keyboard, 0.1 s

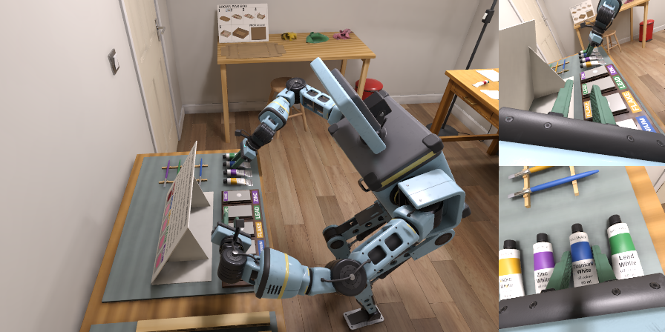R -80 946 1195, -64 76 -5, -8 0 100, 33. L -69 804 727, -6 20 98, 86 51 -5, 28. Base. Camera 972, -1 63 78, 100 1 0

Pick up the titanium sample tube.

R> r9 x2
